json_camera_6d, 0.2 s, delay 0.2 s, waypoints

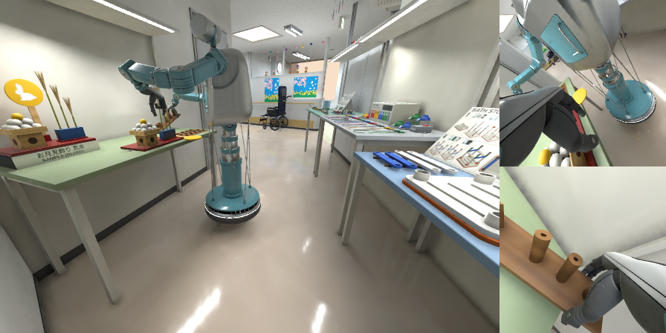R -734 -482 1744, 9 82 57, -95 -9 29, 74, tips 15 2 125, 21 92 126, 4 92 125. L -484 -286 969, 1 93 37, -35 35 -87, 26, tips 15 -18 124, 15 -75 125, 6 -43 74. Base. Camera 1036, -1 -93 -37
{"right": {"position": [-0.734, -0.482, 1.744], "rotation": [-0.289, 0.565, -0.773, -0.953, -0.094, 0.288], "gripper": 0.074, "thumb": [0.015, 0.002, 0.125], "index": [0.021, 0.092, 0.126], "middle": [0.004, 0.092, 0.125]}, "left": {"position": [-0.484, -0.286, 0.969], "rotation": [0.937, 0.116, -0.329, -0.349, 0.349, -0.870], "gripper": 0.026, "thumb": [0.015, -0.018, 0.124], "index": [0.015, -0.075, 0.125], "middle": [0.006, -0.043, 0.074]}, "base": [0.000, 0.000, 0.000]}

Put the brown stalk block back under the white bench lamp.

{"right": {"position": [-0.734, -0.441, 1.749], "rotation": [-0.306, 0.438, -0.845, -0.951, -0.097, 0.294], "gripper": 0.060, "thumb": [0.016, 0.026, 0.124], "index": [0.021, 0.077, 0.126], "middle": [0.004, 0.083, 0.124]}, "left": {"position": [-0.484, -0.285, 0.968], "rotation": [0.940, 0.111, -0.322, -0.340, 0.351, -0.872], "gripper": 0.027, "thumb": [0.015, -0.018, 0.124], "index": [0.015, -0.075, 0.125], "middle": [0.006, -0.043, 0.073]}, "base": [0.000, -0.001, 0.000]}
